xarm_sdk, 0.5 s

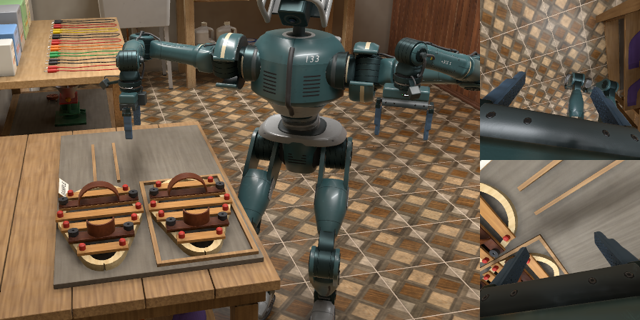R 306 -447 170, 1 0 -100, -97 -23 -1, 110. L 380 342 274, 0 0 -100, 0 -100 0, 110. Base. Camera 1920 356 855, -88 -25 -41, -28 96 0
right.set_servo_cartesian([306.0, -446.8, 170.2, -179.4, 0.0, -76.9])
right.set_gripper_position(849)
left.set_servo_cartesian([380.1, 342.4, 273.7, 179.8, -0.1, 0.0])
left.set_gripper_position(850)
base.move(0.0, 0.0, 0.0)

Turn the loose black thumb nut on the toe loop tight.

right.set_servo_cartesian([201.6, -529.3, 184.1, -179.8, -0.3, -93.2])
left.set_servo_cartesian([380.0, 342.3, 274.1, 179.8, -0.2, 0.0])
base.move(0.2, 0.1, 0.0)
